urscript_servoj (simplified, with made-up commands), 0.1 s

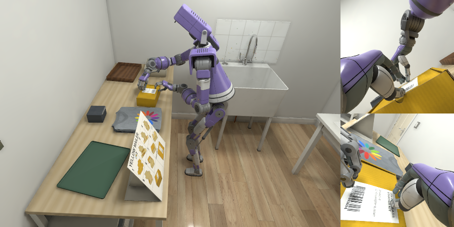R joints 64 30 -54 86 81 -50 -40, 520 -1 899, 8 25 -96, 31 91 26, 12, tips 15 33 124, 21 60 125, 4 60 125, -12 61 122. L joints 11 11 -54 110 -90 -56 85, 400 -17 909, 82 2 -58, -58 -1 -82, 26, tips 15 -26 124, 21 -67 126, 4 -67 125, -12 -68 121. Torso joints 478. Base. Camera 63 1488 1796, 12 -79 -60, -99 -16 3
right: servoj([1.1183, 0.5154, -0.9438, 1.4952, 1.4216, -0.8778, -0.6980])
right: rq_move(224)
right: set_thumb([0.015, 0.033, 0.124])
right: set_index([0.021, 0.060, 0.125])
right: set_middle([0.004, 0.060, 0.125])
right: set_ring([-0.012, 0.061, 0.122])
left: servoj([0.1872, 0.1957, -0.9461, 1.9164, -1.5637, -0.9821, 1.4787])
left: rq_move(187)
left: set_thumb([0.015, -0.026, 0.124])
left: set_index([0.021, -0.067, 0.126])
left: set_middle([0.004, -0.067, 0.125])
left: set_ring([-0.012, -0.068, 0.121])
set_torso([0.478])
set_base([0.000, 0.000, 0.0000])

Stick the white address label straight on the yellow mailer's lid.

right: servoj([1.1107, 0.5114, -0.9465, 1.4813, 1.4224, -0.8723, -0.7125])
right: rq_move(202)
right: set_thumb([0.013, 0.025, 0.126])
right: set_index([0.021, 0.060, 0.126])
left: servoj([0.1755, 0.2436, -0.9469, 1.9567, -1.5497, -0.9919, 1.4852])
left: rq_move(186)
left: set_thumb([0.015, -0.027, 0.124])
left: set_ring([-0.012, -0.067, 0.121])
set_base([0.000, 0.000, 0.0001])
